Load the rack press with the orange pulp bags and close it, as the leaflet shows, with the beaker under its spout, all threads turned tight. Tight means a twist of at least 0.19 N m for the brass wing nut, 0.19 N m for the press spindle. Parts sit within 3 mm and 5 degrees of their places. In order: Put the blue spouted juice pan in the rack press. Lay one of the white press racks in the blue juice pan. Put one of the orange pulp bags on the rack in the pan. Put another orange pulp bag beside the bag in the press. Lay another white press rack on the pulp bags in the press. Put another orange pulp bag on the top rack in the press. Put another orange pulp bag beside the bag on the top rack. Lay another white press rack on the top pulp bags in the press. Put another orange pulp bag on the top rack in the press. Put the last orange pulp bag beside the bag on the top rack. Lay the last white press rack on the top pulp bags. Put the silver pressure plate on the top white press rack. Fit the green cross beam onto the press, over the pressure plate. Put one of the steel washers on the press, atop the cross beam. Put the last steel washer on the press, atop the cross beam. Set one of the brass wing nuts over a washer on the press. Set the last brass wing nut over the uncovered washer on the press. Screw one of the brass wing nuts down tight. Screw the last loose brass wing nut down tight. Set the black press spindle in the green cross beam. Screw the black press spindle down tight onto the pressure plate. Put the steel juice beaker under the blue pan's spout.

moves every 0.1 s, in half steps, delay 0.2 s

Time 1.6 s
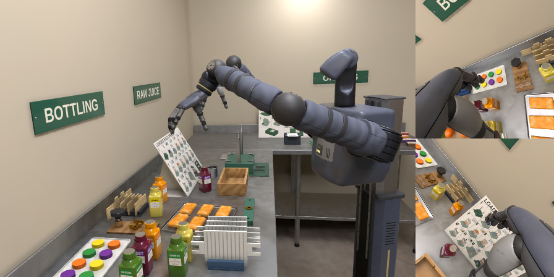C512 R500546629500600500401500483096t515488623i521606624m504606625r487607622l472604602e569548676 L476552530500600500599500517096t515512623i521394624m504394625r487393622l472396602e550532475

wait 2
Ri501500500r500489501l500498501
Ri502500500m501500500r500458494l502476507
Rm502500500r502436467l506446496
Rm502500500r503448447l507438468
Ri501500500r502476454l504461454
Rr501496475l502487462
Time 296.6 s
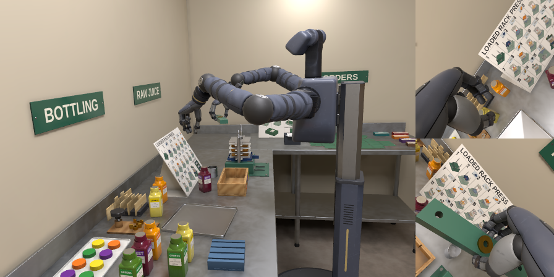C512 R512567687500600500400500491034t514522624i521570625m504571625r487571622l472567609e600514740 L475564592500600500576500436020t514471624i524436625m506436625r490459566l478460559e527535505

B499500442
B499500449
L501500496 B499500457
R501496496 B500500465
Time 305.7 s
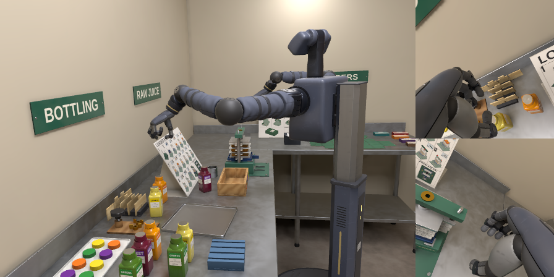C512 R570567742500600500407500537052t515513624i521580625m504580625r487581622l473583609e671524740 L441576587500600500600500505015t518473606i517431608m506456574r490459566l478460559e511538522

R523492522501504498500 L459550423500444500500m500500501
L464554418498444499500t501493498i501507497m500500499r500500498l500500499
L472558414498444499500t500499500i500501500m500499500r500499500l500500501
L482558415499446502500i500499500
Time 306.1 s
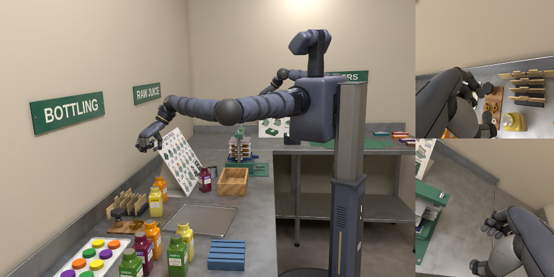C512 R580564751500600500410500543052t515513624i521580625m504580625r487581622l473583609e681528737 L430587569501600500587499550011t517472606i518435607m506457574r490460566l479461559e510539524

L492556416499446502500t500501501r500500501
L497558420500444500500
L502566423500444500500
L505578435498444499500
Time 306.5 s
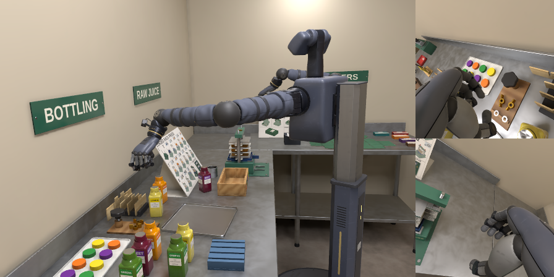C512 R580564751500600500410500543052t515513624i521580625m504580625r487581622l473583609e681528737 L427600551500600501559499580012t517472606i518434607m506456574r490460566l479461560e509541525

L509588449498446499500
L516594469500456500500e476518532
L521598487500470500500
R502500501 L521598506499484502500
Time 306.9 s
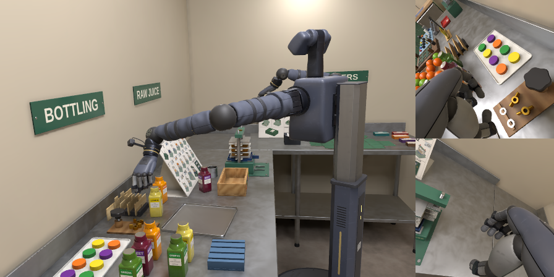C512 R579564751500600500410500543052t515513624i521580625m504580625r487581622l473583609e681528737 L429619539500600500525500597011t518472606i518434607m506456574r490460566l479461560e505545530

L521600521
L514570521
L505528510
L501502502
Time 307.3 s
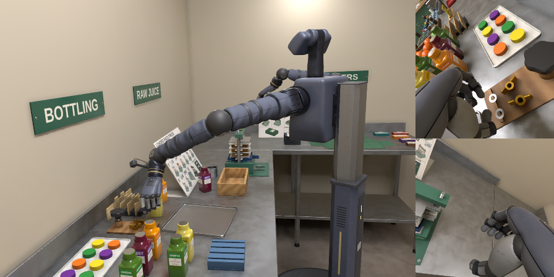C512 R580564751500600500410500543052t515513624i521580625m504580625r487581622l473583609e681528737 L433637542500600500518500598011t518472606i518434607m506456574r490460566l479461560e503550535

hold
L500498500
hold
L500506500
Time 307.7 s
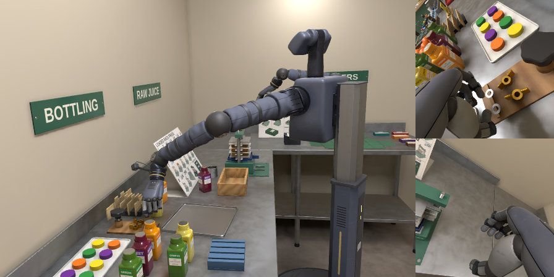C512 R580564751500600500410500543052t515513624i521580625m504580625r487581622l473583609e681528737 L433638542499600500518500598011t518472606i518434607m506456574r490460566l479461560e502551537

L501526498
L499542498
L498544499501500498500
L500534500t500495500i500504500
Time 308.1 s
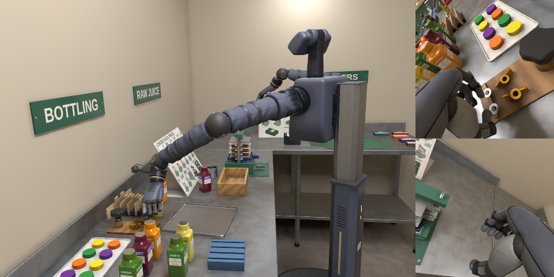C512 R580564751500600500410500543052t515513624i521580625m504580625r487581622l473583609e681528737 L433643542500600500518500598011t518472606i518434607m506456574r490460566l479461560e501553539

L501518502
Li500504500
L501502502i500504501
Li501504501
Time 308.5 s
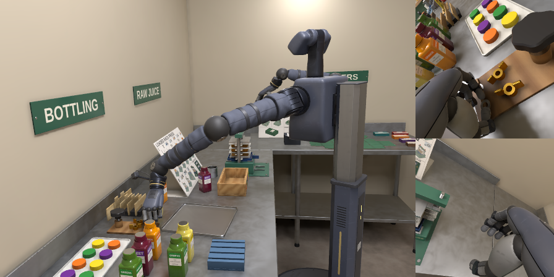C512 R580564751500600500410500543052t515513624i521580625m504580625r487581622l473583609e681528737 L433648542500600500518500598005t518467606i518438607m506456574r490460566l479461560e501556541

Lt500499501i500502500
L499504502500500500500t500498501i500499500
Lt500497501
hold
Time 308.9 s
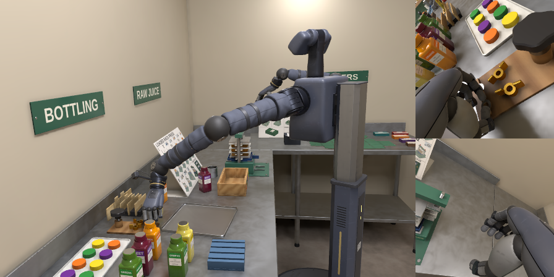C512 R580564751500600500410500543052t515513624i521580625m504580625r487581622l473583609e681528737 L433647542500600500518500598003t517465606i518439608m506456574r490460566l479461560e501556541

L500500500
L501494498t500498500
L501480498
L499458496e503476482
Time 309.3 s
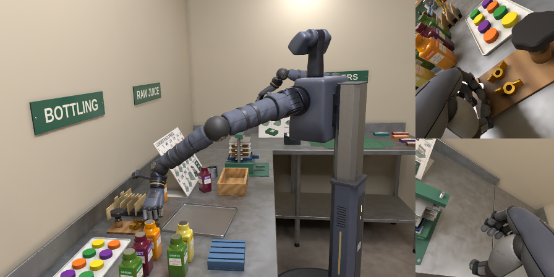C512 R580564751500600500410500543052t515513624i521580625m504580625r487581622l473583609e681528737 L433647543500600500518500598001t517463606i518438608m506456574r490460566l479461560e501556541

L502438492t500499500e506464475
L507416483
L513402483t500499500
L525404506
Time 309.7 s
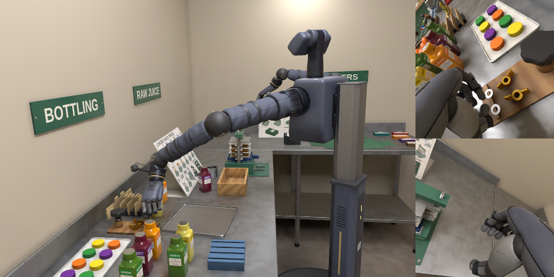C512 R580564751500600500410500543052t515513624i521580625m504580625r487581622l473583609e681528737 L434634541500600500518500598000t517461606i518438608m506456574r490460566l479461560e503549534

L535412536t500502499i500502499l500500499
L541426563t500502500
L543438580500504500500t500498500i500505500
L544448589500514500500t500498500
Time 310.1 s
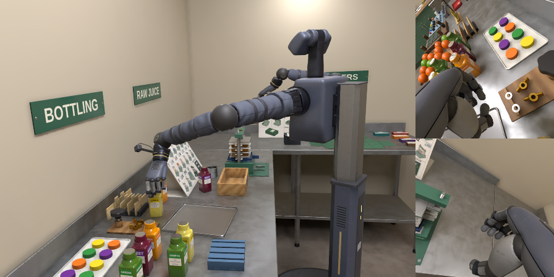C512 R580563751500600500410500543052t515513624i521580625m504580625r487581622l473583609e681528737 L441616546500600500518500598000t517462606i518439608m506456574r490460566l479461559e508543527

L545456593500528500500t500498500i500505500
L544462595501540502500t500498501i501505500
L542466596503548503500i501505500
L544470597503552503500t500497500i501505499
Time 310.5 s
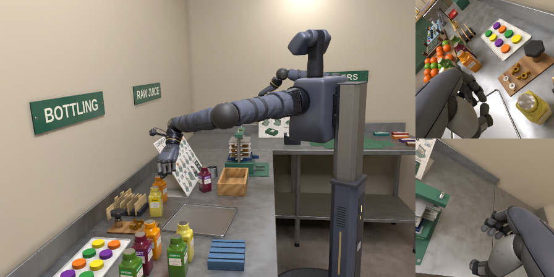C512 R580564751500600500410500543052t515513624i521580625m504580625r487581622l473583609e681528737 L450605566498600501536500593000t517460606i519444608m506456574r490460566l479461559e508542526

L544472597503554503500t500499499i500502499
L544474597503552503500t500497498i500504498m500500497r500500497l500500498
L543476599503552503500t500498498i500503498e484492518
L543478599505552504500m500500497r500500497l500500497e480490523
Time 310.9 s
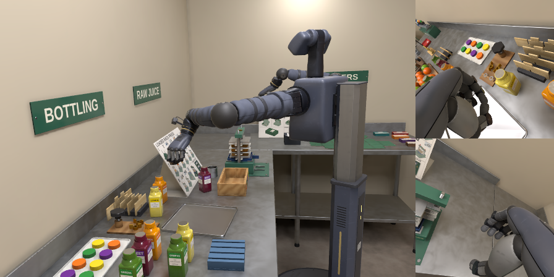C512 R580564751500600500410500543052t515513624i521580625m504580625r487581622l473583609e681528737 L458600584497600503565500576000t517459607i519447608m506456574r490460566l479461559e507542527

L544480597506550502500m500500497r500499498
L544480595506550502500m500500497r500499498l501499498
L546482598506550502500r500499498
L548484596504552501500
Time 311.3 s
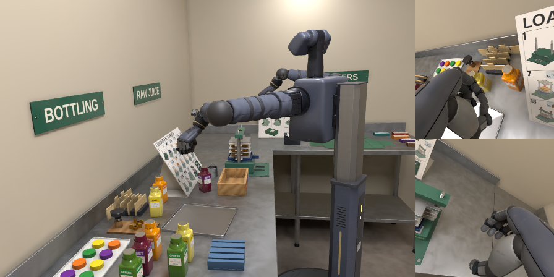C512 R580564751500600500410500543052t515513624i521580625m504580625r487581622l473583609e681528737 L469594608496600508591500542000t517459606i519448608m506456569r490459562l478460556e502541534

L548484596504552499500
L548486596506552500500e479494542
L551488595506552500500e480494544
L554488592506550500500i501501499e480494546
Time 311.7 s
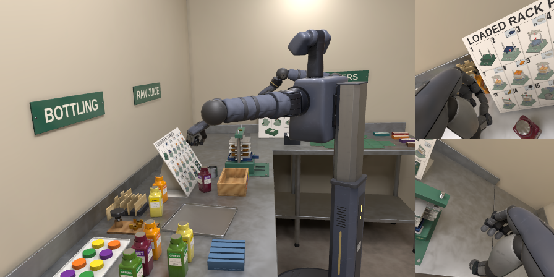C512 R580564751500600500410500543052t515513624i521580625m504580625r487581622l473583609e681528737 L478592627499599511600500509000t517459606i519448608m506456568r490459561l479460555e499541541

L556488592507550498500
L558490591505552497500i500501499
L559492589505552497500
L561492588507552498500i500502499e486500559
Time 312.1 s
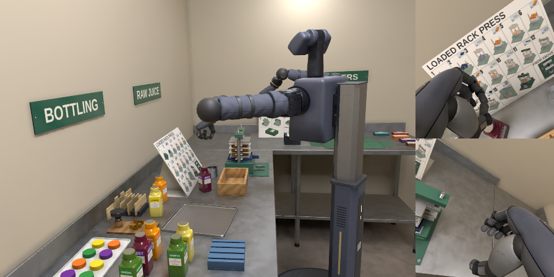C512 R580564751500600500410500543052t515513624i521580625m504580625r487581622l473583609e681528737 L492589649506599514594499466000t517459606i520447608m506456568r490459561l479460555e493540554

L566492587507552498500e488498559
L568492586505550497500e487498563
L569494582504550495500e490500566
L572494580504550495500e494502567
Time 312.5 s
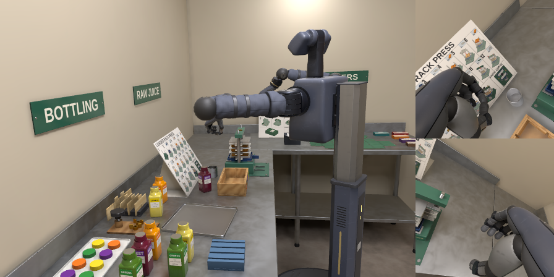C512 R580564751500600500410500543052t515513624i521580625m504580625r487581622l473583609e681528737 L506587668513598514574500433000t517459606i519447607m506456568r490459561l479460555e491540568

L575494577506550495500e499502573
L579496576504550495500e501504573
L570496565503544497500e503502566
L539498537502526499500e503500539
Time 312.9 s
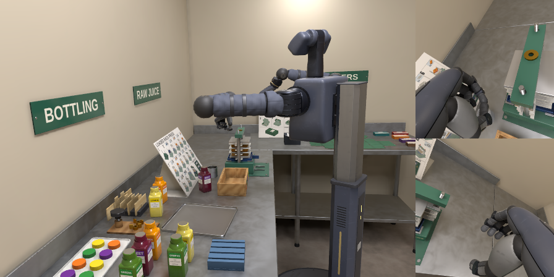C512 R580564751500600500410500543052t515513624i521580625m504580625r487581622l473583609e681528737 L523586685521597510544499410000t517459606i519447607m506456568r490459561l479460555e490540584

L512500510
hold
hold
hold
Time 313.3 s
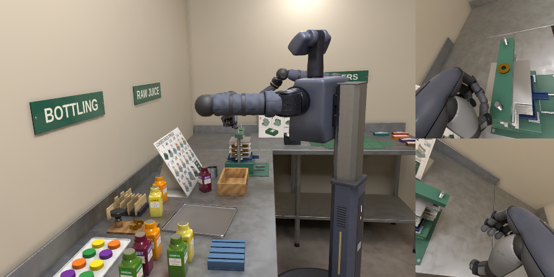C512 R580564751500600500410500543052t515513624i521580625m504580625r487581622l473583609e681528737 L528586690523597508534500406000t517459606i519447607m506456568r490459561l479460555e491540589

L468504469499478502500
L436508436497456503500t500500499i500501499m500500501
L425510417497448503500t500507501i499493500m500500502r500500502l500500502
L428512413497448503500t500512502i498488500m500500505r500500503e502498425
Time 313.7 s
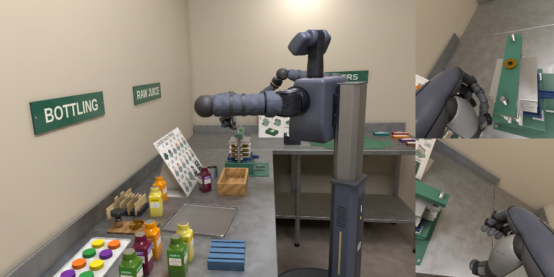C512 R580564752500600500410500543052t515513624i521580625m504580625r487581622l473583609e681528737 L521587683520597511548500412000t517459606i519447607m506456568r490459561l479460555e490540582

L430512416497448503500t500512501i498487501m500500505e505498428
L433514417496448505500m500501503r500500502l500500502e509500436
L438516416494448505500m500500502r500500502
L441514413495446503500
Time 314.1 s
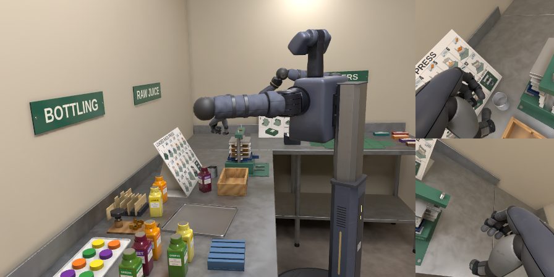C512 R580564751500600500410500543052t515513624i521580625m504580625r487581622l473583609e681528737 L506590665512598515578500437011t517471607i517434608m506456574r490459564l479460557e491540566

L444516408493446502500r500501501l500501501
L447518406493448502500i500501500r500501501
L449518407493448502500e515496450
L451518408494446500500l500501501
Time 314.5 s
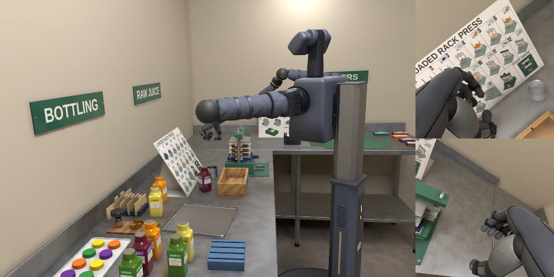C512 R580564751500600500410500543052t515513624i521580625m504580625r487581622l473583609e681528737 L495593648506599515595500468012t517472607i517433608m506456574r490459566l478460559e493542556

L453516406494446500500
L456518405494448500500
L456516405494446500500
L454514404494446498500
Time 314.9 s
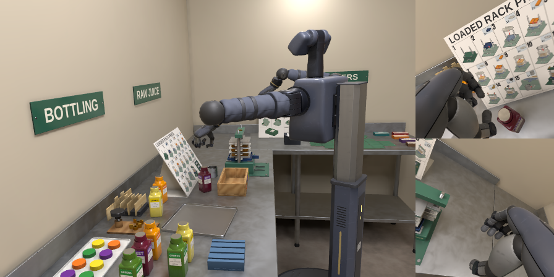C512 R580564751500600500410500543052t515513624i521580625m504580625r487581622l473583609e681528737 L484596628500599513600500507012t517472607i517434608m506456574r490460566l478461560e497542545

L451510408494446498500
L450506410494444498500
L450504410494444498500
L449506405495446496500
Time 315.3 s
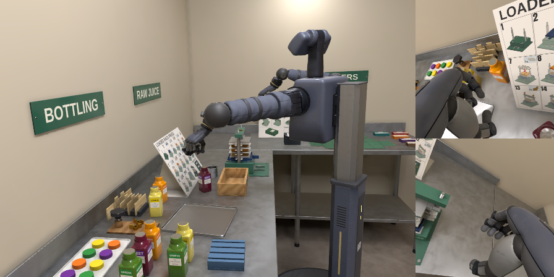C512 R580564751500600500410500543052t515513624i521580625m504580625r487581622l473583609e681528737 L473599608496600508589499546012t517472607i517434608m506456574r490460566l478461560e502543536

L449508405495446496500e513492477
L449510405495446496500
L449512405497448497500
L452516404497450495500
